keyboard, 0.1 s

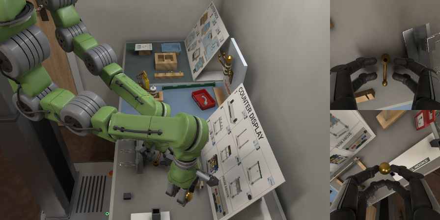R 52 698 398, 0 100 0, -53 0 -85, 21, tips 18 -18 146, 18 19 146, -18 6 142, -18 -6 142. L -28 879 642, -1 100 -1, -95 -1 32, 32, tips 18 24 130, 18 -24 131, -18 -24 130, -18 24 131. Base. Camera 887, 0 69 73, 100 0 0

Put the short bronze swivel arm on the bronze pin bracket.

R> x15 L> f2
